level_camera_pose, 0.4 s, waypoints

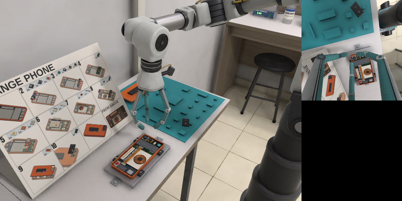R 7 558 682, -1 100 -1, 16 -1 -99, 34, tips 0 -23 199, 20 11 199, -20 11 199. Base. Camera 626, 1 56 83, 100 -3 0
R502639421499600499516499401034t500500500i500500500m500500500 B500500500

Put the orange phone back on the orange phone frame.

R499639439498600497576500435034
